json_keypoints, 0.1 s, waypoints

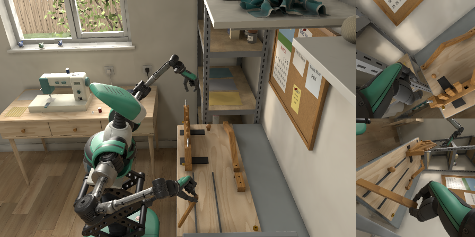R 462 -447 235, 71 -1 -70, 0 100 -1, 8, tips 15 30 125, 16 60 126, 7 45 64, -10 42 57, -22 42 51. L 471 410 308, -1 0 -100, -100 1 1, 16, tips 15 -25 125, 16 -69 125, 6 -43 74, -10 -40 66, -21 -39 60. Base. Camera 429 -1370 1185, -2 85 -52, 100 1 -3
{"right": {"points": [377.3, -446.3, 319.3, 462.5, -460.9, 234.8, 462.5, -433.1, 234.7], "thumb": [15.3, 29.6, 124.6], "index": [15.8, 59.9, 125.9], "middle": [6.6, 44.8, 63.8], "ring": [-10.0, 42.1, 56.6], "little": [-21.9, 41.7, 51.4]}, "left": {"points": [472.0, 410.6, 428.1, 453.4, 410.2, 308.2, 489.1, 410.0, 308.0], "thumb": [15.1, -25.4, 124.6], "index": [15.6, -68.6, 125.0], "middle": [6.5, -43.5, 73.9], "ring": [-10.1, -39.9, 66.4], "little": [-21.3, -39.0, 60.0]}, "base": [0.0, 0.0, 0.000]}

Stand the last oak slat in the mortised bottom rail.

{"right": {"points": [362.6, -438.6, 326.5, 452.9, -447.9, 247.3, 452.8, -427.9, 247.3], "thumb": [15.2, 38.8, 122.5], "index": [16.5, 51.1, 123.6], "middle": [6.6, 45.0, 64.2], "ring": [-10.2, 42.2, 56.5], "little": [-21.1, 41.0, 52.1]}, "left": {"points": [471.9, 411.8, 428.2, 453.8, 410.0, 308.2, 489.7, 409.8, 308.2], "thumb": [15.2, -24.9, 124.1], "index": [15.5, -68.8, 125.0], "middle": [5.7, -43.4, 73.8], "ring": [-9.3, -40.0, 65.8], "little": [-21.2, -39.7, 59.3]}, "base": [0.1, 0.2, 0.000]}
